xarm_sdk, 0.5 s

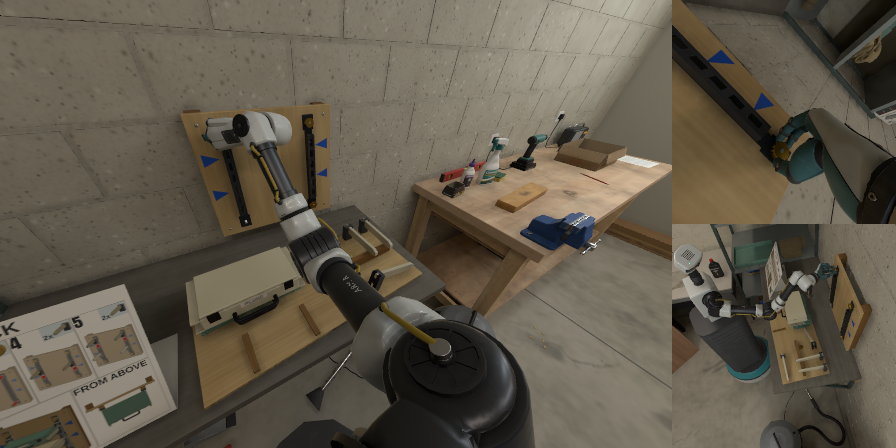R 745 -402 450, 93 -38 0, 37 90 -24, 21, tips 13 29 124, 24 66 125, 5 65 124, -9 40 60, -21 39 55. Base. Head -51 36. Camera 60 -73 632, 49 -63 -60, -78 -63 2
arm.set_servo_cartesian([745.3, -402.4, 450.1, -90.7, 76.1, -112.9])
arm.set_gripper_position(188)
arm.move_thumb(13.5, 29.1, 123.6)
arm.move_index(24.4, 65.9, 124.9)
arm.move_middle(4.6, 64.8, 124.4)
arm.move_ring(-9.4, 40.3, 60.3)
arm.move_little(-21.0, 39.2, 54.6)
base.move(0.0, 0.0, 0.0)
head.move(-51.3, 35.5)

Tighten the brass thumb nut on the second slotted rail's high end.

arm.set_servo_cartesian([745.7, -402.6, 449.6, -269.1, 82.9, 68.7])
arm.set_gripper_position(48)
arm.move_thumb(20.8, 65.3, 106.4)
arm.move_index(20.6, 46.6, 118.0)
arm.move_middle(4.9, 47.3, 116.6)
arm.move_ring(-9.5, 41.2, 56.8)
arm.move_little(-21.1, 40.5, 51.3)
base.move(0.0, 0.1, 0.0)
head.move(-51.2, 35.5)
